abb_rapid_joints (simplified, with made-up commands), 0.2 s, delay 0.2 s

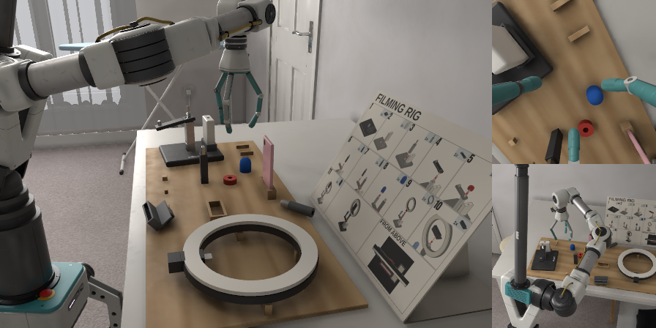R joints 121 7 -88 65 -79 99 -76, 637 96 131, -1 -1 -100, 70 -71 0, 81, tips 0 -51 199, 39 22 200, -38 22 199. Torso joints 141. Base. Camera 707 -1001 476, -3 92 -39, 100 4 0
MoveAbsJ [120.8,7.3,-88.3,65.2,-79.1,99.4,-75.7], v10, fine, tool0;
g_MoveTo 80.5;
Set_thumb [0.0,-51.1,199.1];
Set_index [38.8,22.5,199.7];
Set_middle [-38.1,22.1,199.4];
Set_torso [140.7];
Set_base [0.0,0.0,0.0];

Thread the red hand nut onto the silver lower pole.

MoveAbsJ [117.7,23.2,-89.4,80.5,-81.8,96.2,-91.3], v400, fine, tool0;
g_MoveTo 76.6;
Set_thumb [0.0,-45.1,199.1];
Set_index [38.6,22.5,199.8];
Set_middle [-38.0,22.0,199.4];
Set_torso [141.5];
Set_base [0.2,-0.1,0.0];
